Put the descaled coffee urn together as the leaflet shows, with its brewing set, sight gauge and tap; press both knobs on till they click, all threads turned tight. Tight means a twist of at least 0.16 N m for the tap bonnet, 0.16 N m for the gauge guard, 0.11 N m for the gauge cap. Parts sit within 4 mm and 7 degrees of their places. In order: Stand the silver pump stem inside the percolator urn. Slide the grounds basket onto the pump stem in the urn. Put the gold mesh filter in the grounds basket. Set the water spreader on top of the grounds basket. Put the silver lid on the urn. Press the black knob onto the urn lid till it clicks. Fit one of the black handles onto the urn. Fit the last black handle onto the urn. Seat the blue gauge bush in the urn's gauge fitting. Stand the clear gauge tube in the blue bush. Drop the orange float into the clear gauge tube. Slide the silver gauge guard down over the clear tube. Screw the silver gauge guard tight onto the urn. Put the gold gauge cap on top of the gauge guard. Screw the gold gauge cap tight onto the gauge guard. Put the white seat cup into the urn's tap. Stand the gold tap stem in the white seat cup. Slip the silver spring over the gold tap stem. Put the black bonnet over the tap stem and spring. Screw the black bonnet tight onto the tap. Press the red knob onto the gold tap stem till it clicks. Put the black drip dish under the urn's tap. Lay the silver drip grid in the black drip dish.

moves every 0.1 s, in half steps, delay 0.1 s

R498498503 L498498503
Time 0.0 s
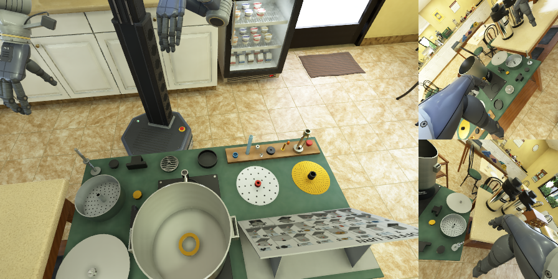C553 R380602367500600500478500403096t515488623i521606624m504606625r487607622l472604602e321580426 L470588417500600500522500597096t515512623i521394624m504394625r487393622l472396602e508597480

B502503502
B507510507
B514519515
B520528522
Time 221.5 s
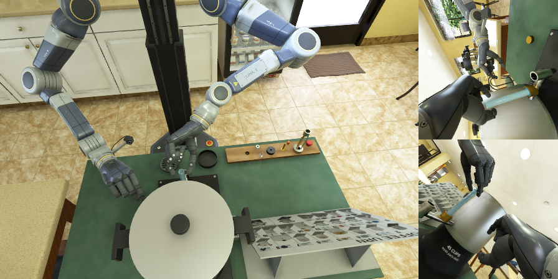C553 R447654313548561437554423466030t515515624i515578625m507544574r490540566l479539559e355619404 L480634325505550413600504508016t515475625i516431626m506456574r490460566l478461559e569594409

L504476504
L509470509502498500500t500498500i499502500
L522468516504496500500t500494499i500506499m500501500r500500499
L536472524506494501500t500497500i500504500r500499500
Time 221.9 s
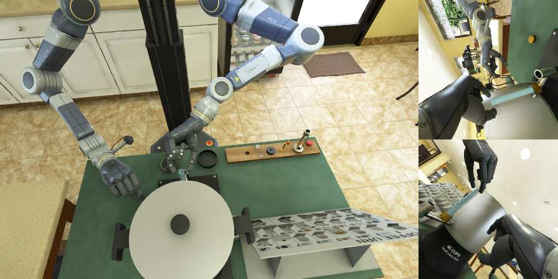C553 R447654313548561437554423466030t515515624i515578625m507544574r490540566l479539559e355619404 L481630325506550414600504509015t515474625i515431626m506456574r490460566l478461559e571590409

L551482534508492501500t500495499i500505499
L562492541510492501500t500501500i499500500m500500501r500500501
L571506548512490501500t500501500i500499500
L579520553512488501500
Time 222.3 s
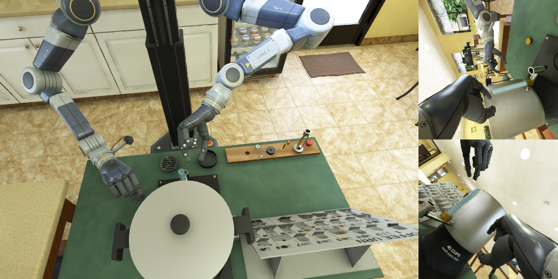C553 R447654313548561437554423466030t515515624i515578625m507544574r490540566l479539559e355619404 L494626333510556418599504515008t515470624i515436625m506457574r490460566l478461559e579578422

L585528553514488503500
L587532555514488503500
L585534555514488501500
L583534553514486501500
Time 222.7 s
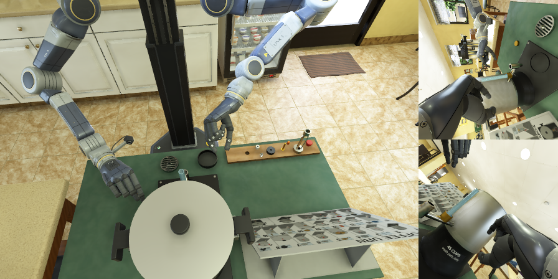C553 R447654313548561437554423466030t515515624i515578625m507544574r490540566l479539559e355619404 L513633345516564425597504525010t515471624i515435625m506457575r490460566l478461559e582569441

L583536551514486503500
L583540553514488503500
L583544553514488503500
L581548551516488504500
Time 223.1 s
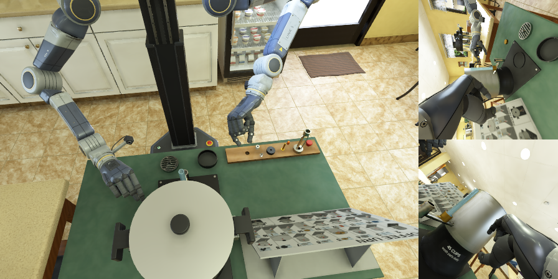C553 R447654313548561437554423466030t515515624i515578625m507544574r490540566l479539559e355619404 L529640356521571433594503533010t515471624i515435625m506457575r490460566l478461559e581562451

L577550548516488504500
L575552548514488503500
L577556548513488505500
L577556548513488505500
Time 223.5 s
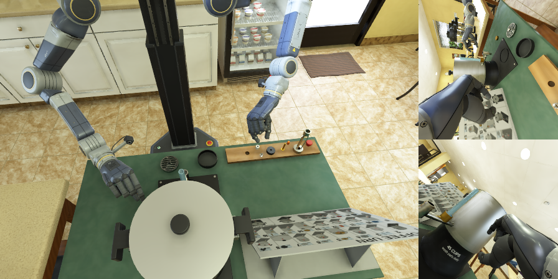C553 R447654313548561437554423466030t515515624i515578625m507544574r490540566l479539559e355619404 L549653368524579444590502543010t515471624i515435625m506457575r490460566l478461559e580557457

L575556548513486505500
L573558548513486505500
L574556546512488505500e502526502
L572554544512490503500e500534516
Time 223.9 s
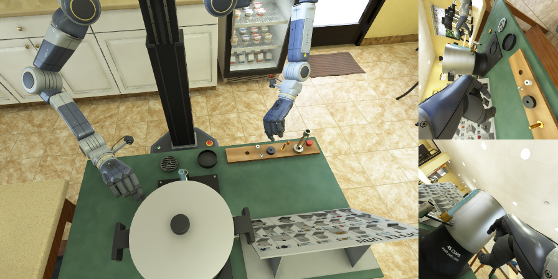C553 R448654313548561437554423466030t515515624i515578625m507544574r490540566l479539559e355619404 L566667379525585455586502552010t515471624i515435625m506457575r490460566l478461559e580559457

L564550543512490503500e501536514
L556546538510490505500e501538510
L545540529508492505500e499536506
Re498506500 L532532521506494503500e500530502
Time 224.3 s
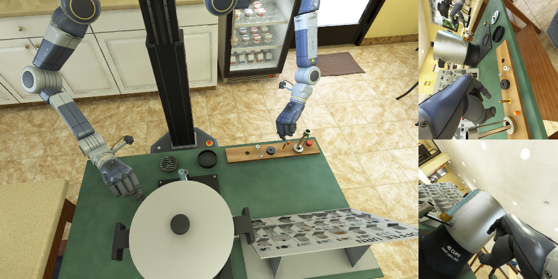C553 R447653313548561437554423466030t515515624i515578625m507544574r490540566l479539559e355619404 L580678388525590463582501558010t515471624i515435625m506457575r490460566l478461559e580568460

L521522514504496500500e500520498
L511516509e500518498
L504512504502500500500e500512496
Le500508498
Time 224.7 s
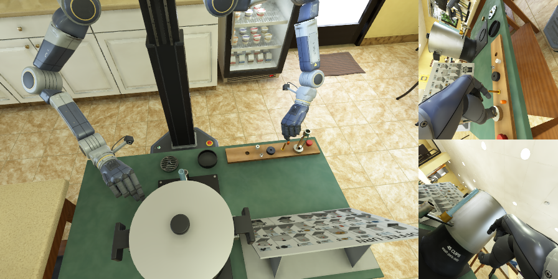C553 R448654313548561437554423466030t515515624i515578625m507544574r490540566l479539559e355619404 L584683391525591466580500560010t515471624i515435625m506457575r490460566l478461559e580571460

L500500500
hold
hold
hold
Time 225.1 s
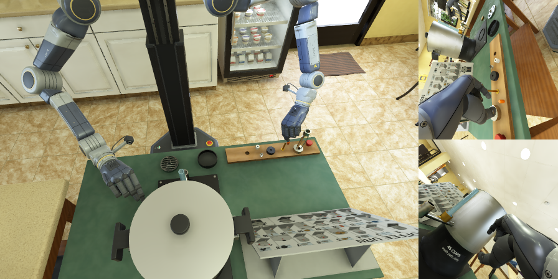C553 R448654313548561437554423466030t515515624i515578625m507544574r490540566l479539559e355619404 L585684391525591467580500560010t515471624i515435625m506457575r490460566l478461559e580572460

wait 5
L496508504
L496520504498500498500
L496526504
L498526504
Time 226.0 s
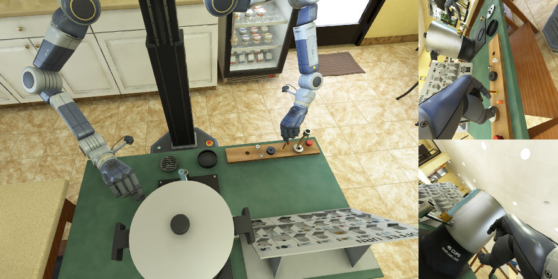C553 R448654313548561437554423466030t515515624i515578625m507544574r490540566l479539559e355619404 L584687391525591466580500560010t515471624i515435625m506457575r490460566l478461559e579576461

L498522504
L498516504
L498508502
hold
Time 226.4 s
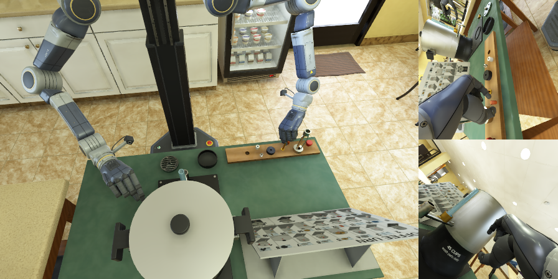C553 R448654313548561437554423466030t515515624i515578625m507544574r490540566l479539559e355619404 L584691391525591466580500560010t515471624i515435625m506457575r490460566l478461559e579579460

hold
Lt500496500i500504500
Lt500495500i500505500
Li500505500
Lt500496500i500506500
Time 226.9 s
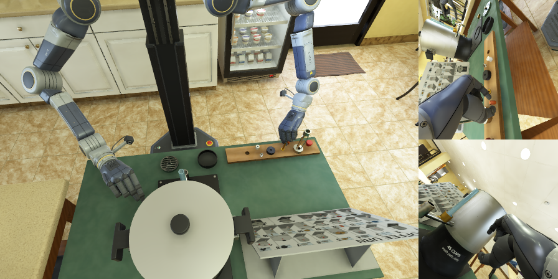C553 R448654313548561437554423466030t515515624i515578625m507544574r490540566l479539559e355619404 L584691391525591466580500560005t515467624i516439626m506457575r490460566l478461559e579579460

Lt500496500i501505500
Lt500496500i501506500
Lt500499499i500503499
L498500502t501495498i501507497m500500498r500500498l501500499
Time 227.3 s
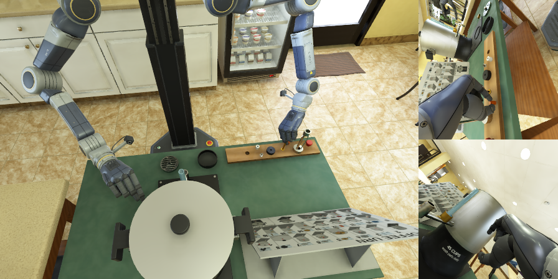C553 R448654313548561437554423466030t515515624i515578625m507544574r490540566l479539559e355619404 L584691391526591466580500560000t515465625i516443626m506457575r490460566l478461559e579579460

Lm500500497r500500497l501500497
Lt501493498i501506498m500500497r500500497
Lm500500497r500500497l500500497
Lm500500497r500500497
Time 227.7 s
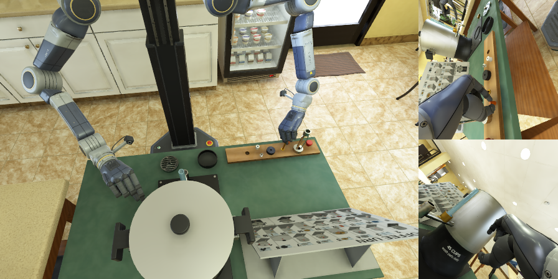C553 R448654313548561437554423466030t515515624i515578625m507544574r490540566l479539559e355619404 L584691391526591466580500560000t515465624i516444625m507457572r490460563l479461557e579580460

Lm500500497r500500497l500499498
hold
L498494502m500500497r500499498l500499499
L494488499500502500500
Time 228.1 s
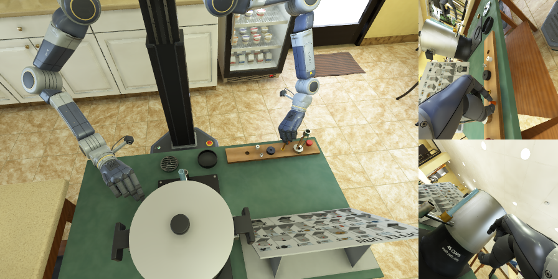C553 R448654313548561437554423466030t515515624i515578625m507544574r490540566l479539559e355619404 L584691391525591466580500560000t515465624i516444625m507456568r490460560l479460554e579580460

L486480497502506502500
L475472491506510503500
L459464486508516505500e508460479
L448456482509522507500e510458467
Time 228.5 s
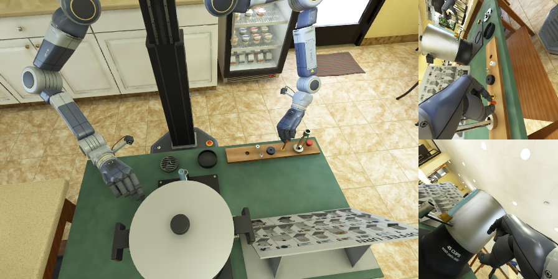C553 R448654313548561437554423466030t515515624i515578625m507544574r490540566l479539559e355619404 L579686389521592468585500553000t515465624i516444625m507456566r490459559l479459554e580573457

Re500502502 L434450477511528507500e509448451
L424448474515532506500e507444436
Re500498498 L419446469515534506500e503452438
L415444469515532506500e500460446
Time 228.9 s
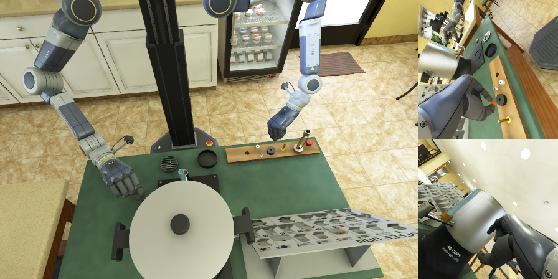C553 R448654313548561437554423466030t515515624i515578625m507544574r490540566l479539559e355620404 L562675383510596474595499532000t515465624i516444625m507456566r490459559l479459554e582562445

L413442469513530505500e497470449
L413444469512528503500e495476453
L415444467512526501500e493482449
L415444463510524501500e490474443
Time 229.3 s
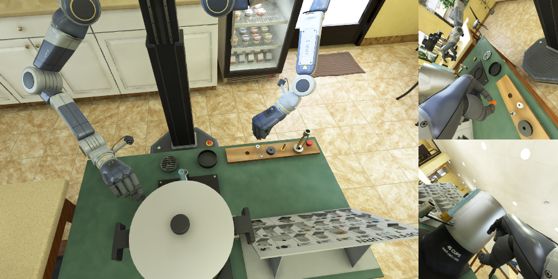C553 R448654313548561437554423466030t515515624i515578625m507544574r490540566l479539559e355619404 L546664377503598481599499513000t515465624i516444625m507456566r490459559l479459554e581556438

L416446459506518501500e483468432
L418448455504514500500e479474431
L421448449502512502500e485494448
L423448446498510502500e492514461
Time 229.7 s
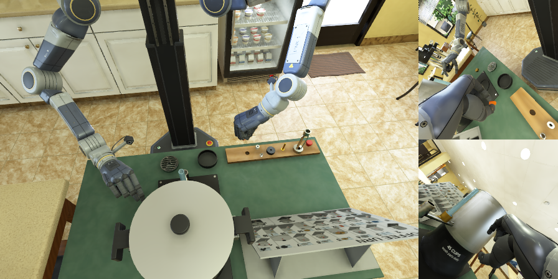C553 R447654313548561437554423466030t515515624i515578625m507544574r490540566l479539559e355619404 L526651366500599486600499499000t515465624i516444625m507456566r490459559l479459554e577550422

L426450442496504502500e490514459
L428452440494500501500e487508456
L430452438492496501500e485510456
L430452436488494501500e483510456
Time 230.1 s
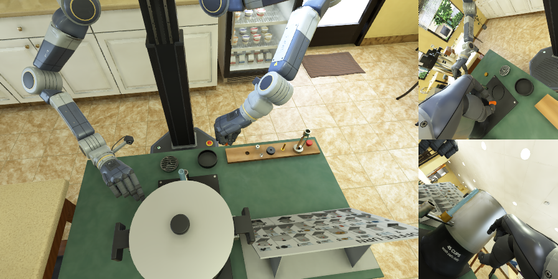C553 R447654313548561437554423466030t515515624i515578625m507544574r490540566l479539559e355619404 L510640352500598482600500498000t515465624i516444625m507456566r490459559l479459554e574552412

L430452436486490501500e479502455
L430452438484488500500e475498455
L430454438482486498500e475502455
L432456440482484498500e469492454
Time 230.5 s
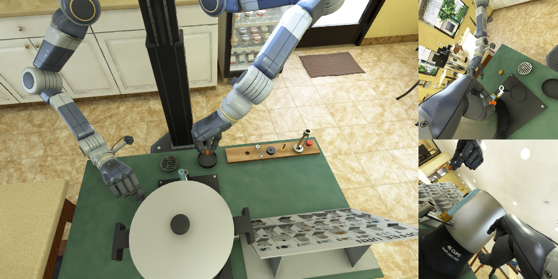C553 R447654313548561437554423466030t515515624i515578625m507544574r490540566l479539559e355619404 L495630337503596471600499506000t515465624i516444625m507456566r490459559l479459554e569552402

L439460447482482500500e466484458
L447468454484484500500e466482462
L457478465488488499500e469488467
L469488475490492499500
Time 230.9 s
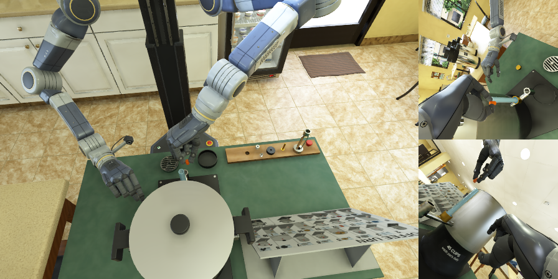C553 R447654313548561437554423466030t515515624i515578625m507544574r490540566l479539559e355619404 L483623326507592461598499517000t515465624i516444625m507456566r490459559l479459554e561548394

L482496484492494499500
L491502493496496500500
L496504500
L500504502
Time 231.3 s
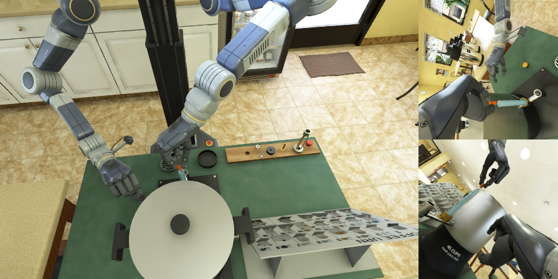C553 R447654313548561437554423466030t515515624i515578625m507544574r490540566l479539559e355619404 L480623323509591459598500520000t515465624i516444625m507456566r490459559l479459554e558545391

hold
hold
hold
L500500502
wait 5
L502506504
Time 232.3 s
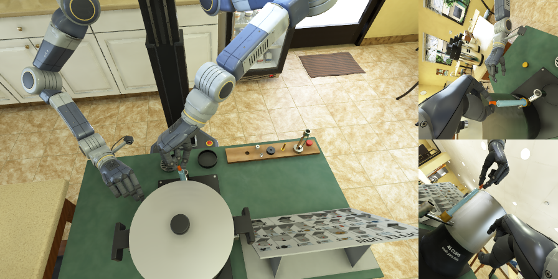C553 R447654313548561437554423466030t515515624i515578625m507544574r490540566l479539559e355619404 L480624323509591459598500520000t515465624i516444625m507456566r490459559l479459554e558546391

L504512504
L504514502
L502510502
L500508502
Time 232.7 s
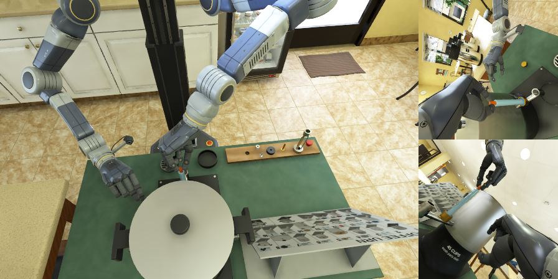C553 R447654313548561437554423466030t515515624i515578625m507544574r490540566l479539559e355619404 L481626323509591459598500520000t515465624i516444625m507456566r490459559l479459554e558547391

L500508504
hold
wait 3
Lt501496499i500503499
Lt500499500i500501500
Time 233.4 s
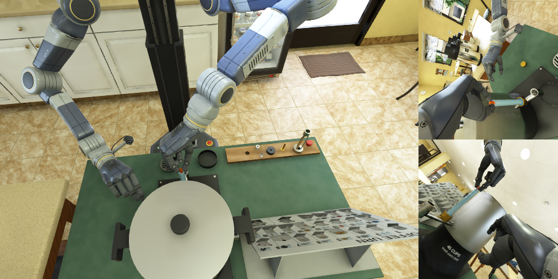C553 R447654313548561437554423466030t515515624i515578625m507544574r490540566l479539559e355619404 L481628323509591459598500520000t515465624i516444625m507456566r490459559l479459554e558547390

Lt500501500i500499500
Lt500503500i500498500
Lt500504500i500496500
Lt500506500i499493500m500500502r500500501l500500501
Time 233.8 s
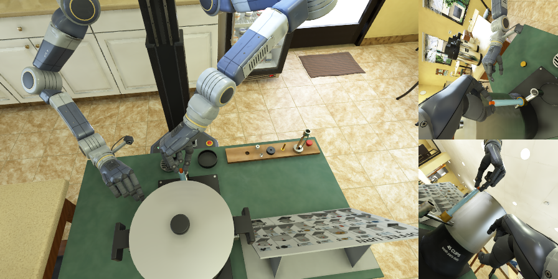C553 R447654313548561437554423466030t515515624i515578625m507544574r490540566l479539559e355619404 L481628323509591459598500520002t515467624i516443626m507456566r490459559l479459554e558547390

Lt500503500m500499503r500501504l500500502
Lm500499504r500501504l500500503
Lm500499503r500500504l500500502
Lr500500502l500500502
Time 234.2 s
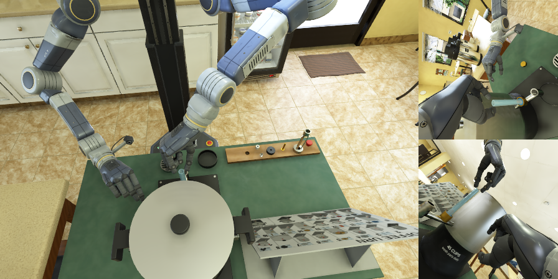C553 R447654313548561437554423466030t515515624i515578625m507544574r490540566l479539559e355619404 L481628323509591459598500520010t515471624i515436626m507456570r491460563l478459556e558547390

Lm499500502r500500502
Ll501502502
Lm500500502
Ll500501501
Lm500500501
Lm500501501e502510498
Le508522501
